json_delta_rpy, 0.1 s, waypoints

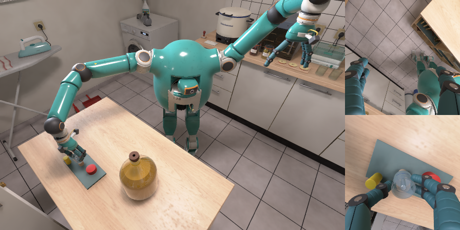R 472 -566 879, -1 2 -100, 23 97 2, 33, tips 0 -25 145, 12 24 146, -12 25 146. L 348 369 1325, 0 0 -100, 0 -100 0, 126, tips 0 75 145, 12 -74 147, -12 -74 147. Base. Camera 985 -88 1668, -72 1 -70, 2 100 0

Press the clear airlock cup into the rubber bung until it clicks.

{"right": {"position": {"x": 0.0, "y": 0.0, "z": 0.9}, "rotation": {"roll": -0.5, "pitch": -0.3, "yaw": -0.1}, "grip": 0.14, "thumb": {"thumb_x": 0.0, "thumb_y": 26.6, "thumb_z": -11.8}, "index": {"index_x": 0.0, "index_y": -21.0, "index_z": -7.0}, "middle": {"middle_x": 0.0, "middle_y": -23.0, "middle_z": -8.0}}, "left": {"position": {"x": -0.6, "y": 0.6, "z": 0.6}, "rotation": {"roll": 0.0, "pitch": 0.1, "yaw": 0.0}}, "base": {"forward": 0.1, "left": 0.5, "turn_left": 0.0}}
